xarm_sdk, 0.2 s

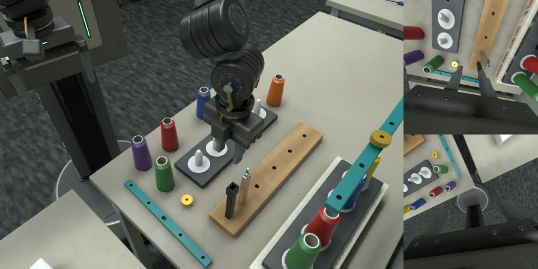R 382 -60 332, 0 0 -100, 0 -100 0, 110. L 619 180 201, 0 0 -100, 98 22 -1, 36. Base. Camera 924 -100 715, -55 38 -75, 57 82 0
right.set_servo_cartesian([382.1, -60.0, 331.8, 180.0, 0.0, 0.0])
right.set_gripper_position(850)
left.set_servo_cartesian([618.7, 180.2, 200.7, -179.7, 0.1, 102.4])
left.set_gripper_position(282)
base.move(0.0, 0.0, 0.0)

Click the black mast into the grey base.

right.set_servo_cartesian([381.9, -60.0, 331.9, 180.0, 0.0, 0.0])
left.set_servo_cartesian([659.4, 158.2, 200.5, -180.1, 0.0, 102.5])
base.move(0.1, 0.0, 0.0)
